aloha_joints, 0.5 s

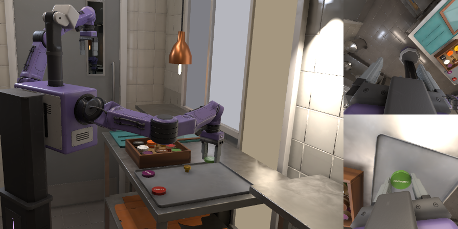R joints 151 94 32 95 -57 -112 46, 427 -552 68, 1 -1 -100, -12 -99 1, 54. L joints 160 5 -4 51 52 -141 48, 499 309 472, 0 0 -100, 0 -100 0, 94. Torso joints 765. Base. Camera -774 -1154 561, 81 55 -22, 57 -82 4
[2.798, 0.080, -0.078, 0.884, 0.900, -2.457, 0.834, 1.00, 2.628, 1.637, 0.551, 1.658, -0.999, -1.961, 0.810, 0.57, 0.765, 0.000, 0.000, 0.000]

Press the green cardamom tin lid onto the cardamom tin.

[2.798, 0.080, -0.078, 0.885, 0.899, -2.456, 0.833, 1.00, 2.576, 1.386, 0.559, 1.909, -0.863, -1.818, 0.993, 0.48, 0.765, 0.000, 0.000, 0.000]
